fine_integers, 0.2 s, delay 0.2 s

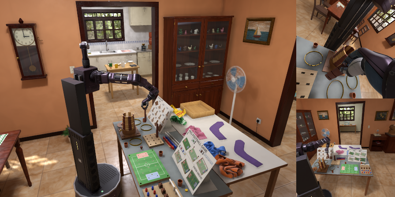R 397 -389 304, -3 -4 -100, -63 78 -1, 3, tips 15 34 104, 18 51 104, 3 49 102, -9 34 56, -18 33 50. Base. Camera -905 -1555 1127, 70 61 -38, 65 -76 -2
39703,-38922,30368,10342,-29260,396,328,1462,3414,10406,1788,5143,10414,339,4861,10183,-856,3355,5580,-1814,3321,5031,0,0,0

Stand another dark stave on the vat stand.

39855,-30920,27428,19003,-24607,715,0,1490,4826,9828,1750,4559,10245,374,4302,9895,-858,3356,5585,-1783,3276,5085,5,-7,5
